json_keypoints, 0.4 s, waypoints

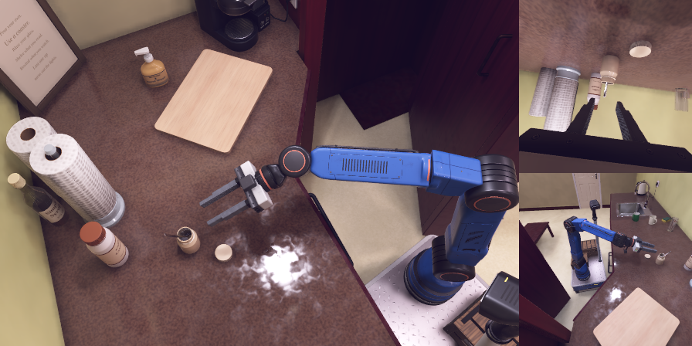R 739 600 1088, 21 92 -32, -97 22 0, 50. Camera 244 720 2155, 42 -25 -87, -59 -81 -5
{"arm": {"points": [713.7, 489.2, 1126.8, 773.3, 592.0, 1088.0, 704.8, 607.8, 1088.2]}}

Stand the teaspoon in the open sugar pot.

{"arm": {"points": [712.4, 480.3, 1131.4, 772.1, 582.9, 1092.0, 703.6, 598.7, 1092.2]}}
